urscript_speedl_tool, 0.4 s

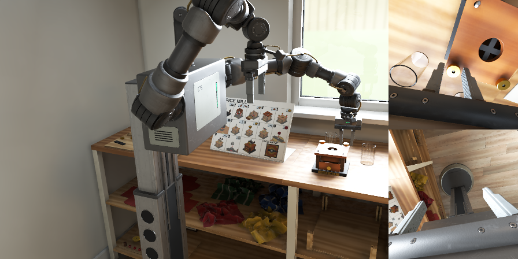R 185 287 1145, 0 100 0, -45 0 -90, 110. L 666 642 1546, 0 100 0, -92 0 38, 34. Base. Camera 755, -2 33 95, 100 6 0

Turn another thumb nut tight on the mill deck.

speedl(in_tool([0.000, 0.000, 0.000, 0.00, 0.00, 0.00]), a=5) # right
rq_move(0) # right
speedl(in_tool([0.001, 0.000, 0.000, 0.00, 0.00, -1.31]), a=5) # left
rq_move(176) # left
set_base([0.000, 0.000, 0.000])
